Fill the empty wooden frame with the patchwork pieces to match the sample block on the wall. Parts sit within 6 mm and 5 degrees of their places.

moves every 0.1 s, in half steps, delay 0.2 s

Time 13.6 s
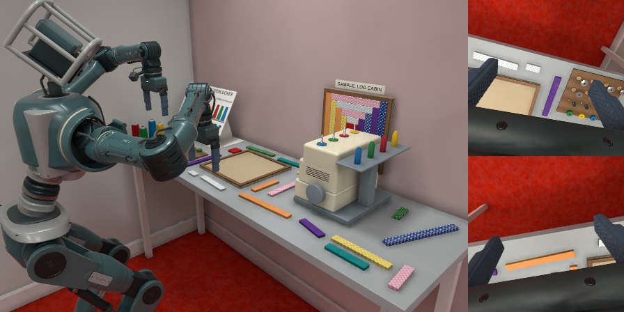C521 R473604504500600499435500576110e458569432 L425580575500600500434500575110e370536624

hold
R500494500 L500494500
R500480500e500482500 L500480500e500482500
R500464500e500464500 L500464500e500464500
R500454500e500454500 L500452500e500454500
R500452500e500454500 L500452500e500454500
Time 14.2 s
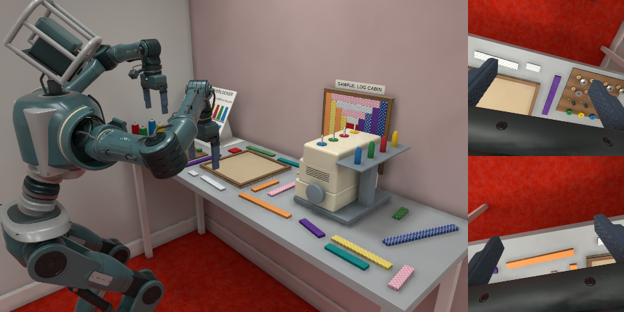C521 R473600504500600499435500576110e458565433 L426576575500600500434500575110e370532624

R500456500e500456500 L500456500e500456500
R500468500e498462499 L500468500e499462502
R500486500 Le499480502
hold
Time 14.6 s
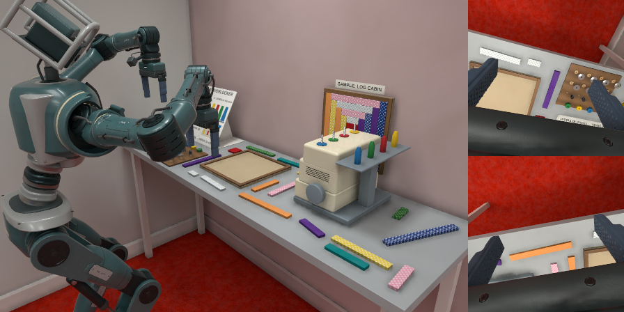C521 R473591504500600499435500576110e458555432 L425566575500600500434500575110e370522624

R500500500
hold
hold
hold
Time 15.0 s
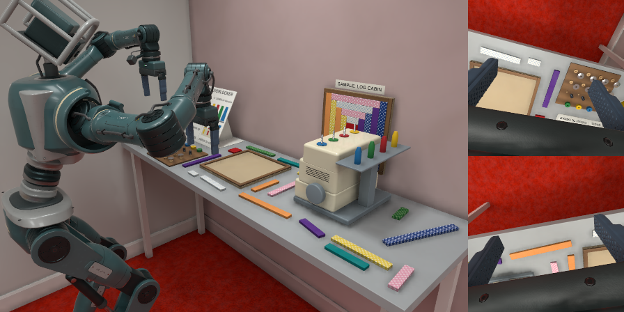C521 R473591504500600499435500576110e458555432 L426566575500600500434500575110e370522624

R500500500
R500504500502502501500
R503508499503502503500
R505512498505504504500
R506516496505506504500
R505518493505508504500
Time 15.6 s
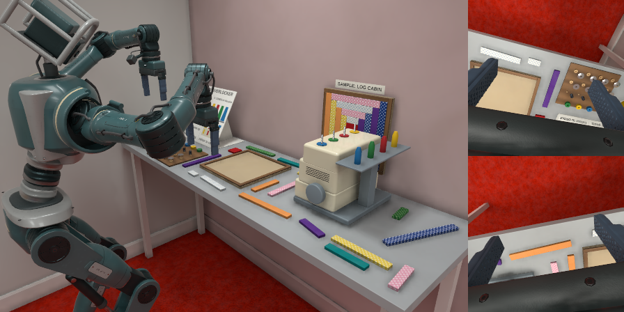C521 R473592504498600501436498577110e457557432 L426566575500600500434500575110e370522624

R509522489506512507500
R511524485506514507500e483530484
R511524479507516505500e481530479
R514524471505518504500e471516475 Le498498499
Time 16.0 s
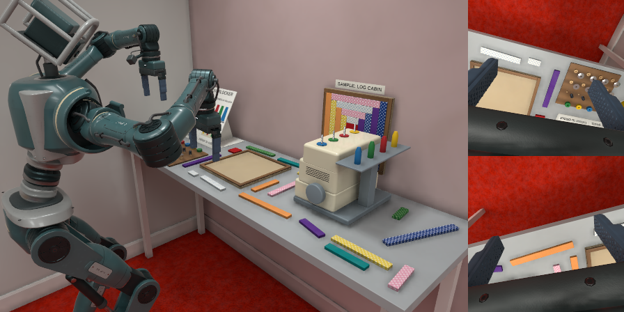C521 R474595502495600505441493581110e456561430 L425566575500600500434500575110e370522624

R515524463503520503500e469510474
R519524454501522503500e465502470
R519520449499522502500e461500469
R517516449496522498500e465496475
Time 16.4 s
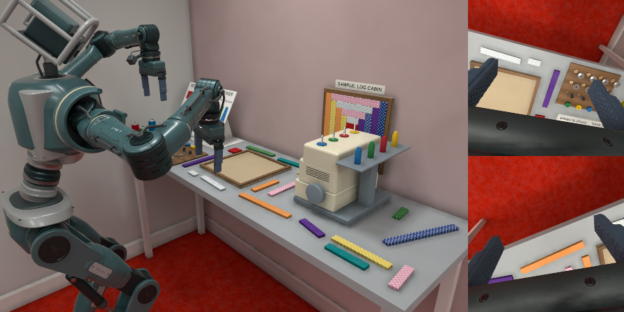C521 R477601495493599510454488588110e448565423 L426566575500600500434500575110e370521624

R515512448494522498500e463494474
R514508445493520497500e466486477
R513504447493516497500e469482481
R512502451491514496500e470478483 Le498498499
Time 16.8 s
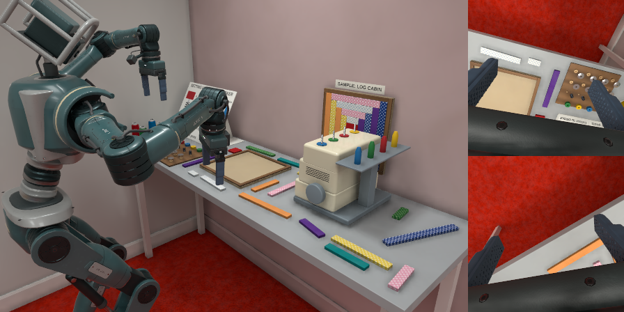C521 R481604485494599509467490594110e442564419 L426566575500600500434500575110e370521624

R511498457492514494500e475478487 Le502506501
R509496463493512495500e480484492
R507496473494508498500e487488495
R504498480496504498500e489488495
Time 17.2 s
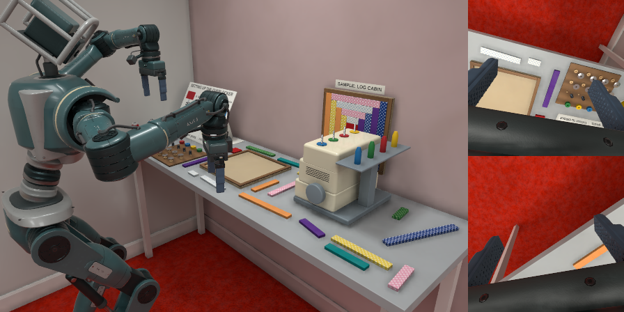C521 R483605475498600503478497597110e436560416 L425566575500600500434500575110e370521624

R502498490496502498500
hold
R500500500500500500500
hold
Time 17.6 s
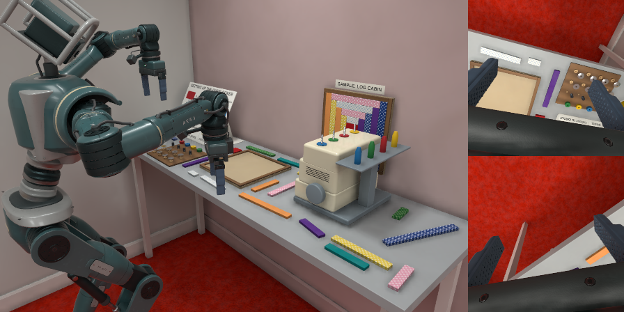C521 R484604470500600500482500598110e433558415 L426566575500600500434500575110e370522624

hold
hold
B502498500
B504494500
B507490499
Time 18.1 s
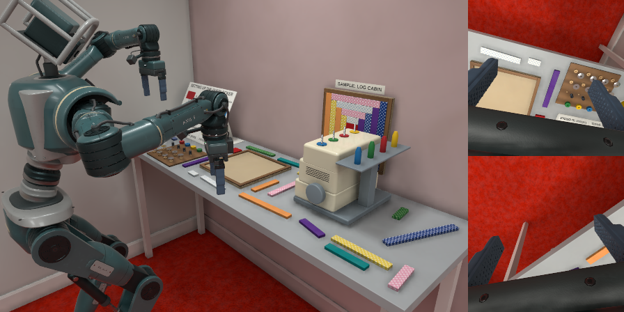C521 R484604470500600500482500598110e434558415 L426566575500600500434500575110e370522624

B510487499
B513484499
B515481499
B517478499
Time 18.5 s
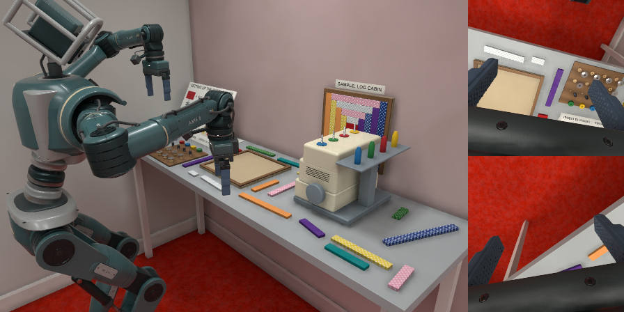C521 R489604469500600500482500598110e438558413 L430566574500600500435500576110e375522623

B519475499
B521472499
B522469498
B524467498
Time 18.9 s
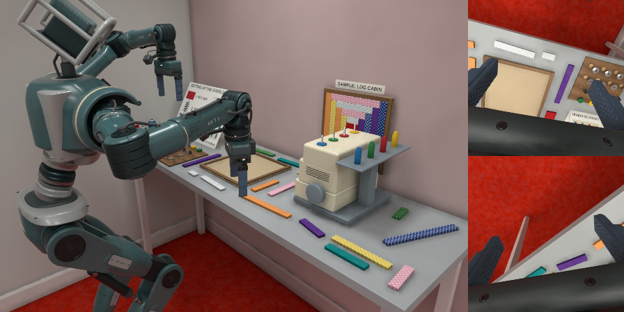C521 R502604466500600500483500598110e453558410 L444566571500600500435500576110e390522619

B526466498
B528464498
B528463498
B529462498
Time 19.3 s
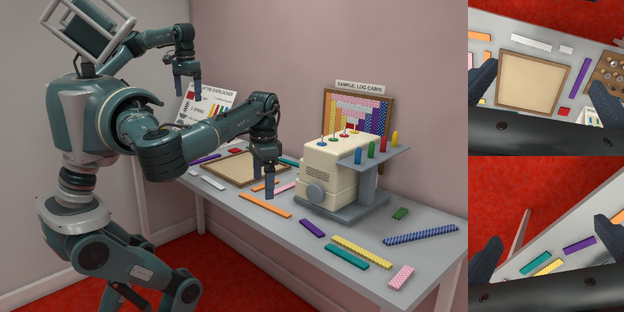C521 R517604461500600500483500599110e465558406 L459566567500600500435500576110e404522616

B529461498
B529461498
B530460498
B530461498
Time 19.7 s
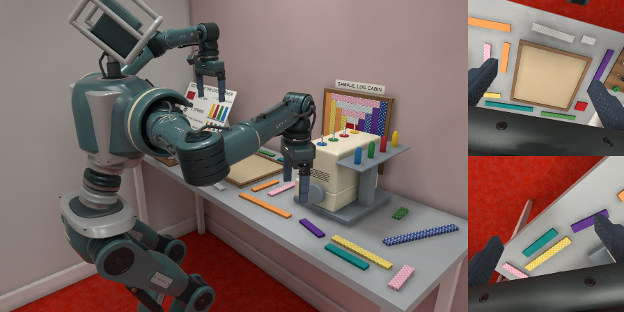C521 R539604455500600500484500599110e490558400 L482566561500600500436500577110e430522610

B529462498
B528463498
B527464498
B526466498
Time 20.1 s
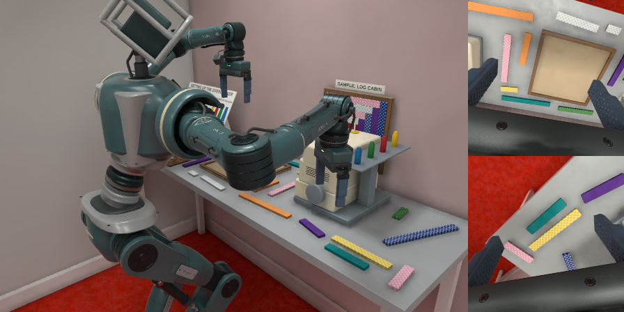C521 R559604450500600500484500599110e509558395 L503566556500600500436500577110e451522605

B525467498
B523470498
B521472498
B519475499
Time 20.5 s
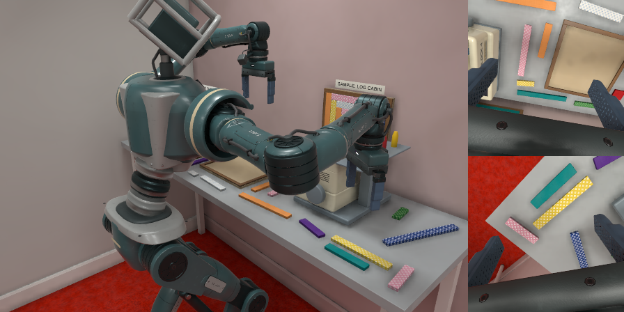C521 R577604444500600500485500599110e526558390 L521566551500600500437500577110e469522601

B517478499
B514481499
B512484499
B510487499
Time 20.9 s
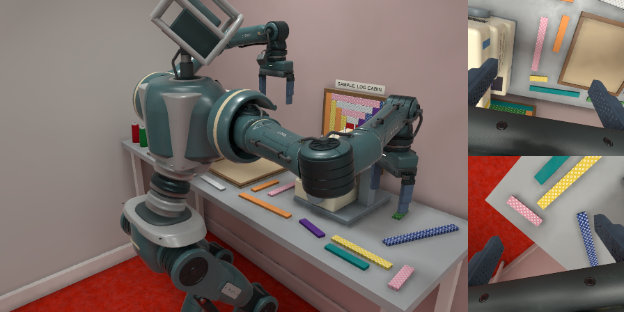C521 R590604441500600500485500599110e538558387 L534566548500600500437500578110e481522598

B507490499
B504494500
hold
hold
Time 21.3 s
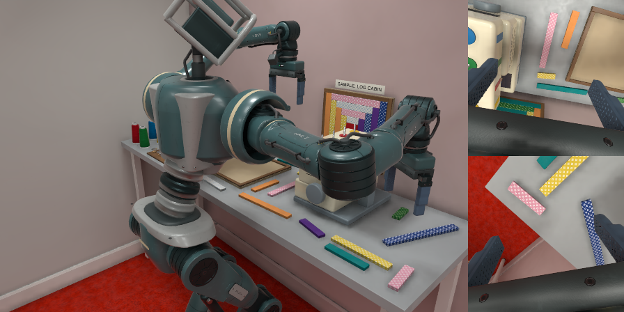C521 R595604439500600500486500599110e542558385 L540566546500600500437500578110e486522597

hold
hold
hold
R519514517500496500460 L494504508500500500460
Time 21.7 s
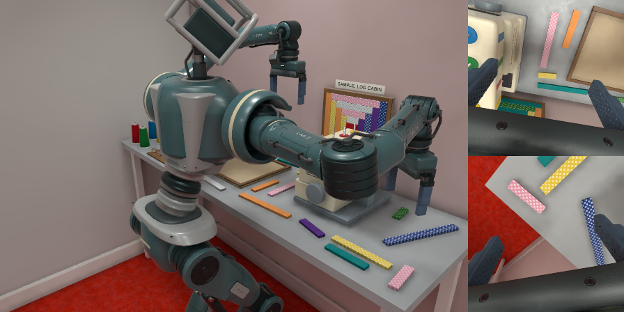C521 R596604439500600500485500599110e543558385 L541566546500600500437500578110e487522596

R540528534500494500460 L491508516500500500460
R556540547500494500460 L488514523500500500460
R564544554500494500460 L485514526500500500460
R573550560500494500460 L483514530500500500460
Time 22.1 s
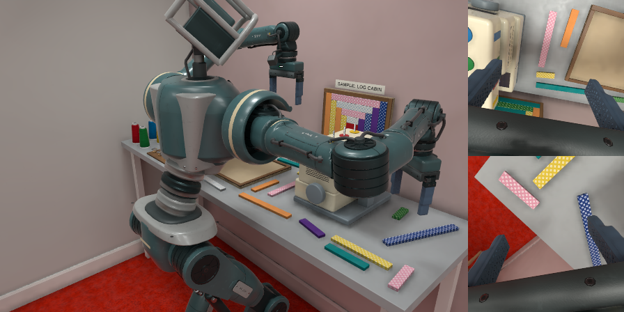C521 R603609445500600500482500598087e552558389 L539568549500600500437500578092e485523599

R578552567501494498460 L483516532500500500460
R582550568501494498465 L483518532500500500460
R582548568501492498500 L481518531
R577544566501492498500 L481516531
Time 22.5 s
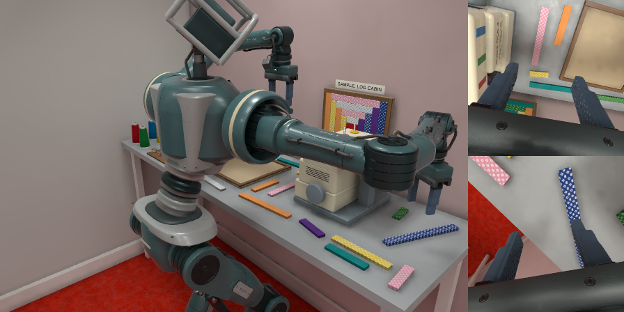C521 R619620459499600500478500598051e569563402 L535571555500600500437500578056e480526605

R572544562499492497500 L483514530
R557544550e544518568 L487512525
R542542535501496498500e528508548 L490510520
R525524517501498498500e515506528 L492506510
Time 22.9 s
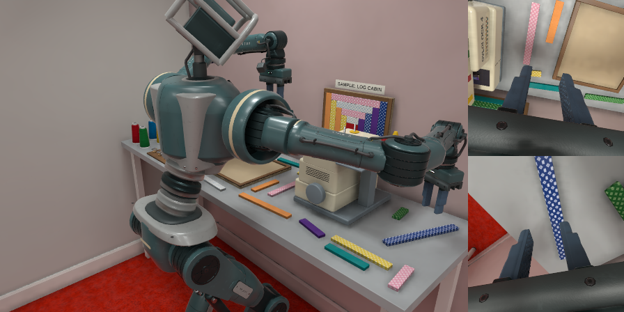C521 R634631472499600500473500596034e581568418 L532574561500600500437500578034e475529609

R508508506
hold
hold
R524536510
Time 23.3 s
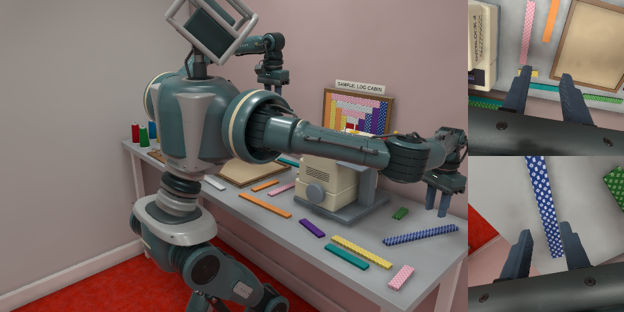C521 R637634474500600500472500596034e583569422 L531575563500600500437500578034e474529610

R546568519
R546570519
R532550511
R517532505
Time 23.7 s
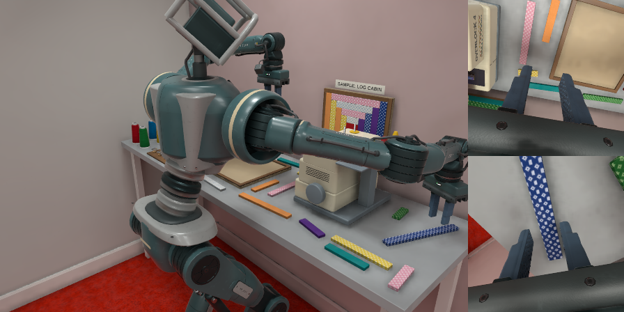C521 R644645477499600500472500596034e586574431 L531575563500600500437500578034e474529610

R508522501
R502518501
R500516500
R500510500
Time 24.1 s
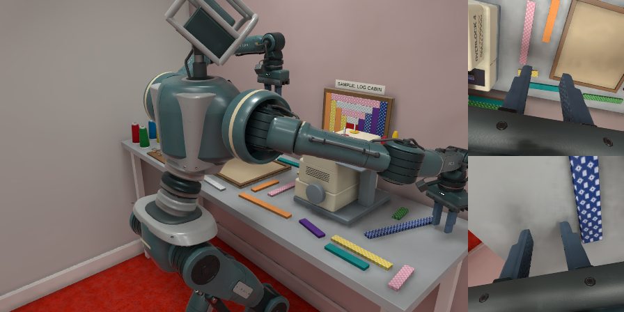C521 R646651477500600500472500596034e587576434 L531575563500600500437500578034e474529610

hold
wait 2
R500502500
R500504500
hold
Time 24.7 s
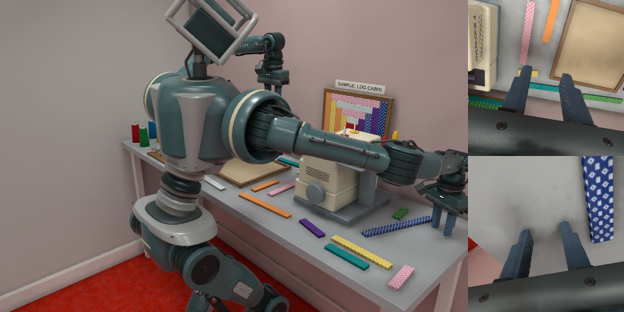C521 R646652477500600500472500596034e587577434 L531575563500600500437500578034e474529610

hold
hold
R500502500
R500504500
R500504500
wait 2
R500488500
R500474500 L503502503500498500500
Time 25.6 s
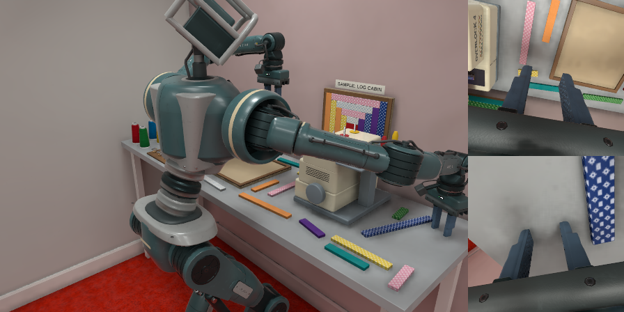C521 R646652477500600500472500596034e587577435 L531575563500600500437500578034e474529610

R501470498 L509518519500484500500
R497476497 L518536535500470500500e492510510
R496476498 L527554550498456499500
R496472500500498500500 L533564557499448497500
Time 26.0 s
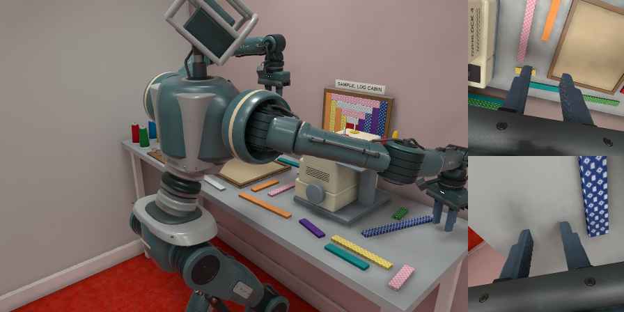C521 R646647477500600500472500596034e586575433 L533579567500600500429500570034e473531611

R491470505 L539572564499442497500
R487472510500498500500 L540576566499438497500
R481476514 L539580568499436497500
R480478518499498502500 L537580567499436497500
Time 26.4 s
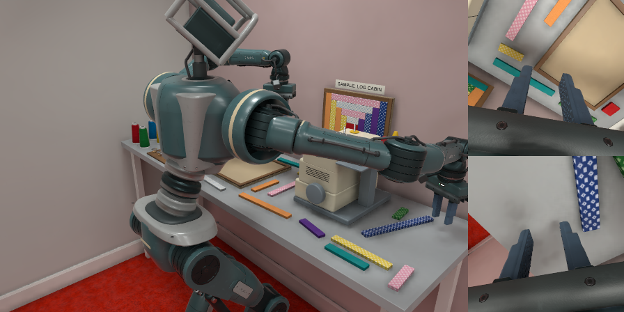C521 R644641478500600500471500596034e586573431 L540594580501600499406501534034e473538614

R479480519 L536578565501436498500e512530503
R476484521502498501500e502490496 L535576562502436496500
R474488522e502490496 L533574561502438496500
R476490522 L531574560502438496500
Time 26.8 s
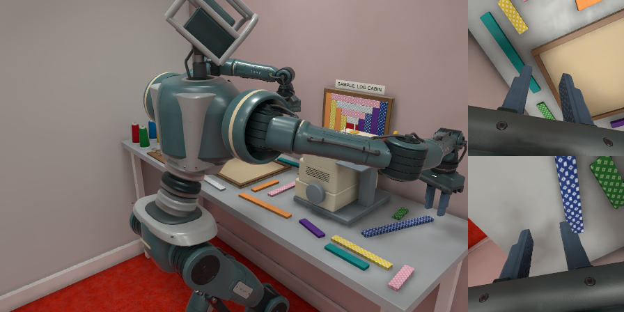C521 R639637482500600500470500595034e586571430 L548612594503600501401503486034e476545615

R477494523 L529572560501440498500
R478496521 L528568557501446498500
R479498519 L526560552501456498500
R485500515 L524548542501468498500
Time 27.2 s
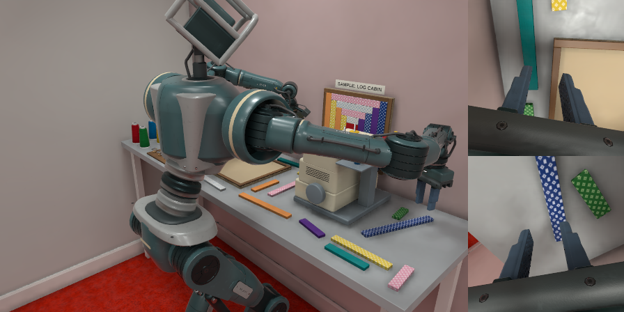C521 R635635486500600500469500595034e586571429 L553625605503600502414504449034e479551615

R492500508 L515528526501482498500
hold
R498500499
hold
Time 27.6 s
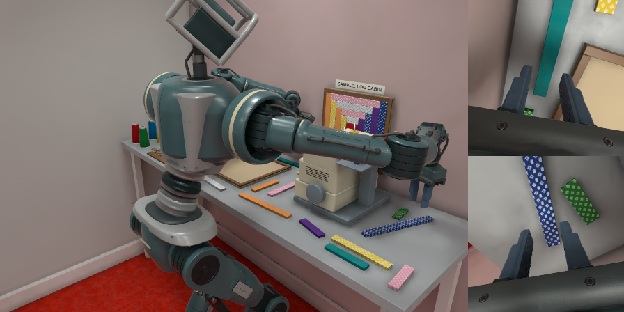C521 R632635489500600500469500595034e586571430 L557634613503600503426504433034e484558613

R502506501 L500504500
R507532503498498499500 L491530505
R513560505 L483558510501502498500
R515566506 L487566512
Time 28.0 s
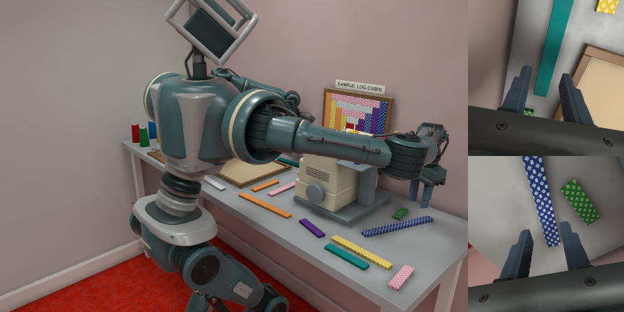C521 R633638489500600500469500595034e586572431 L557636613504600503426505433034e483559613

R511556505 L494558508
R506540502 L498540504
R502526501 L499526502
R500512500 L502516501
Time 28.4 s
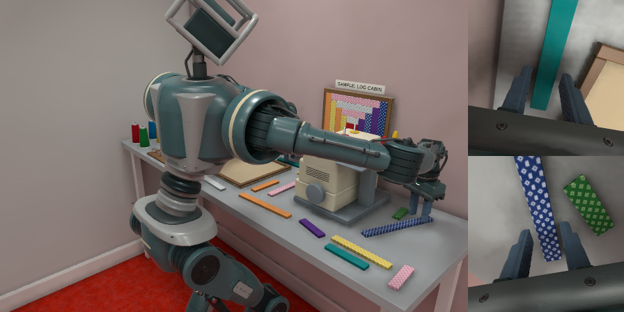C521 R635650490500600500469500595034e587577435 L555649615504600504425505434034e483566613

L500512500
L500506500
L500502500
hold
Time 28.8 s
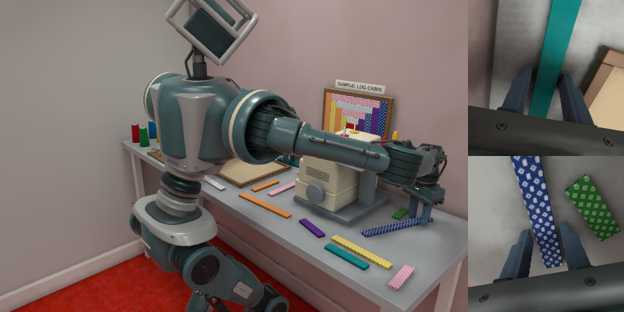C521 R635651490500600500469500595034e587577435 L555651615504600504425506434034e483567613

hold
L500504500
L500506500
hold
hold
L500500500
L500494500500498500500
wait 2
L500498500
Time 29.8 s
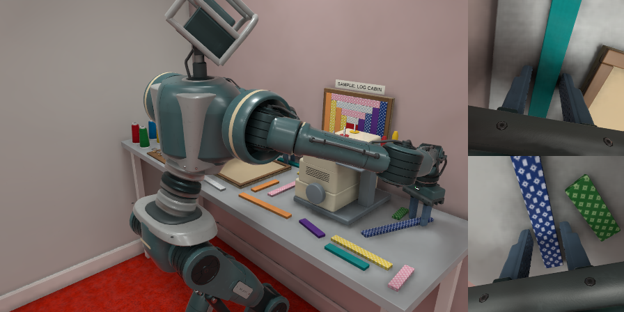C521 R635651490500600500469500595034e587577435 L555651615504600504426505433034e483567613

hold
R500500500500500500466 L500498500500500500466
L500500500
hold
hold
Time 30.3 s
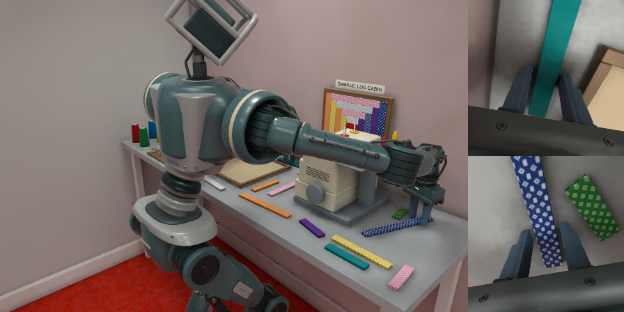C521 R635651490500600500469500595028e587577435 L555650615504600504426505433025e483567613

R500498500 L500498500
R500488500 L502488501
R500474496 L502474501
R500466474 L501462498500502500500
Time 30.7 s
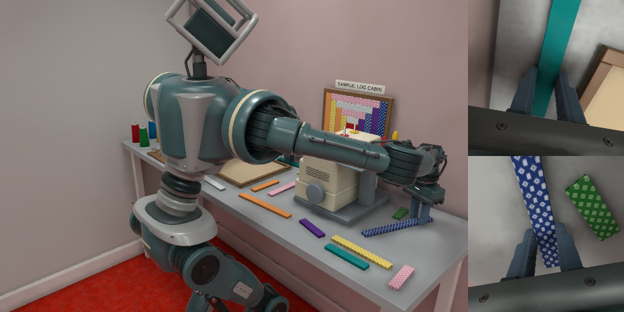C521 R635651490500600500469500595023e587577435 L555650615504600504426505433023e483567613

R499466450 L500456494500506500500
R494468426e481474440 L497452481500516500500
R486470412e471470428 L492452466499528502500e494466504
R478472400 L487460452499536502500
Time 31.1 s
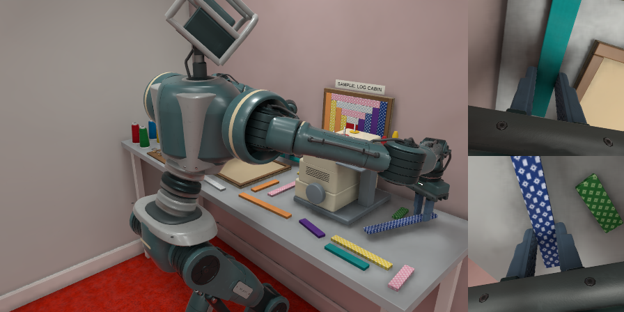C521 R635644483500600500469500595023e584573426 L555642614504600504423506436023e481561614

R471472391 L484470439499538502500
R470470390 L476482432499536502500
R469468392 L468490431498534504500
R468466394 L464496431498530504500
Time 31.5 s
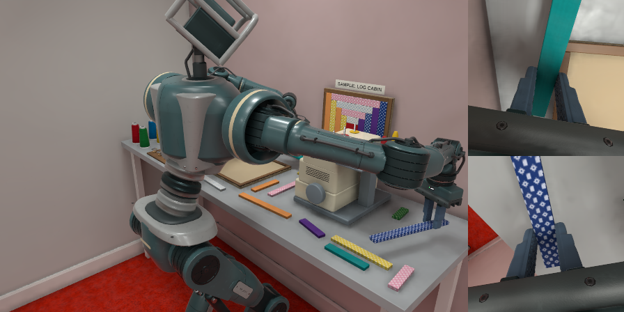C521 R630637461501600500469500595023e574567408 L552634603504600502409505458023e479556615

R468464394 L462498430498528504500
R468462394 L462498430498530504500
R470460395501500503500 L461498432498532504500
R472458395e434480460 L461496432498532504500e503486497
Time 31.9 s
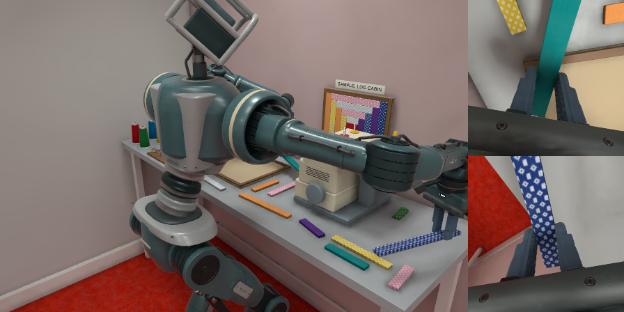C521 R623630437501600500469501595023e559560394 L544633588502600501402502480023e478554616

R472460395e435484464 L463494433499530502500
R475464399e440486471 L466496434499524502500
R478470407 L469498440499518502500
R481480421500500500500 L474498448500510500500
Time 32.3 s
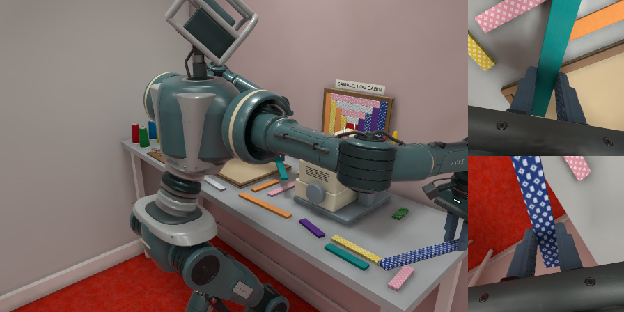C521 R618622418500600500468500595023e549556388 L537632575500600500400500500023e478552615

R484488435 L479500457500506500500
R490496461 L488500476
R496500488
hold
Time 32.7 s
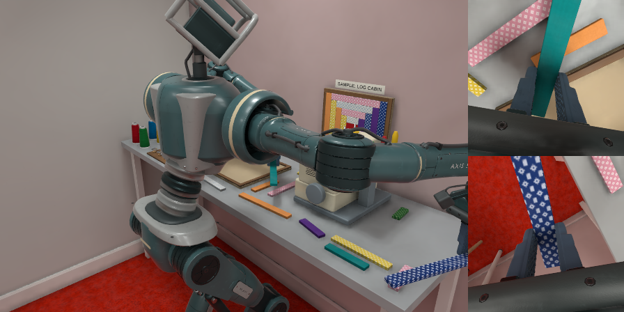C521 R613617400500600500468500595023e540554384 L531631564500600500400500510023e481551613

hold
hold
B500502500
B500505500
L500500500 B500508500
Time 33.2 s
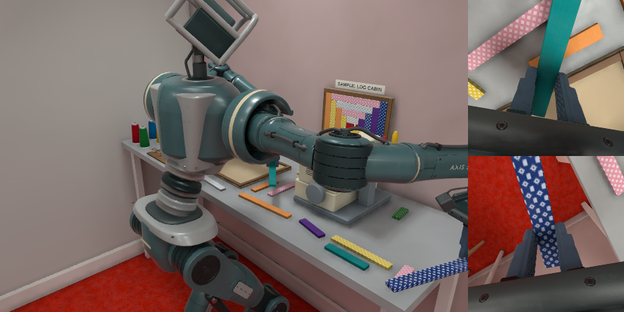C521 R613616398500600500468500595023e539554384 L531631563500600500400500510023e482551613

B500511500
B500514500
B500518500
B500521500
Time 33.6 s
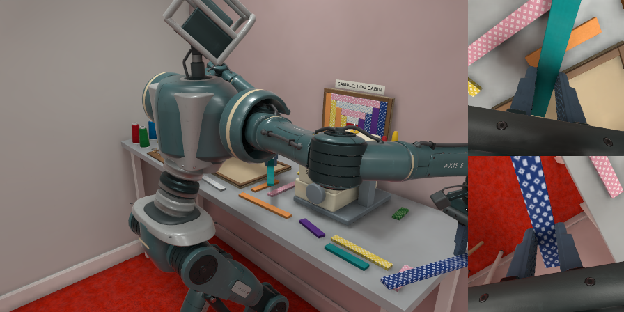C521 R611617401500600500468500595023e537554387 L529631565500600500400500510023e480551615

B500524500
B500526500
B500528500
B500530500
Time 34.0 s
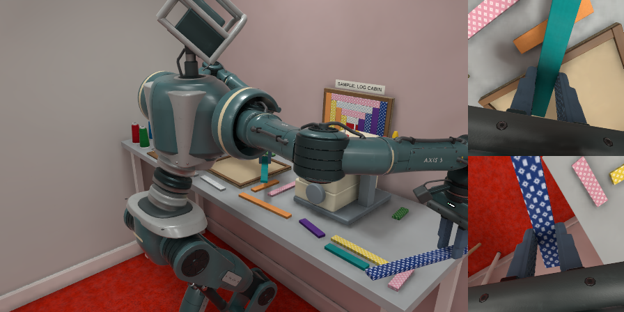C521 R606617407500600500468500595023e532554393 L523631572500600500400500510023e474551622

B500533500
B500534500
B500536499
B500537499
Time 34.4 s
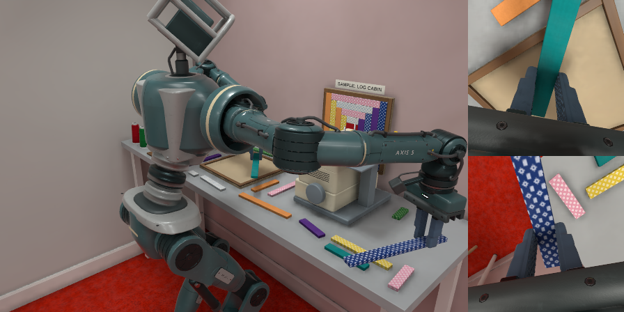C521 R598617418500600500468500595023e523554404 L515631582500600500400500510023e466551632

B500538500
B500539500
B501540500
B501540500
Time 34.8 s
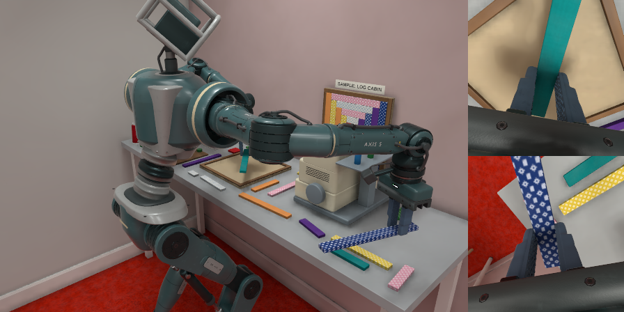C521 R586616432500600500469500595023e511554419 L504631596500600500400500510023e454551648

B500539500
B500539500
B500538500
B500537500
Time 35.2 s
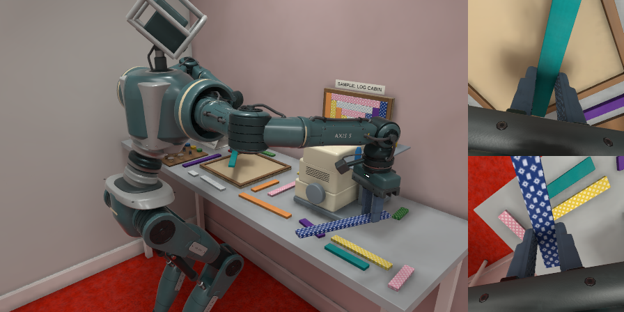C521 R577617444500600500469500595023e503554430 L495632608500600500400500510023e446551659

B500536500
B500534499
B500533499
B500531500
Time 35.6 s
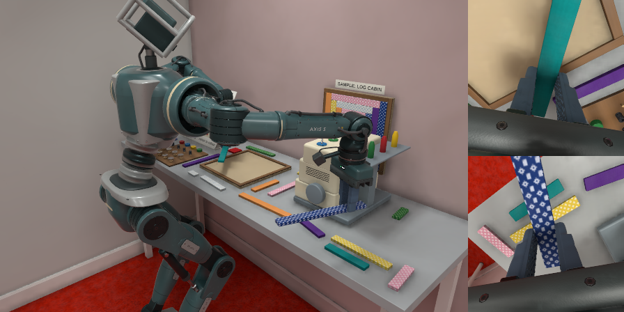C521 R566616458500600500469500595023e490554445 L484631622500600500400500510023e434551674

B500529500
B500526500
B500524500
B500521500
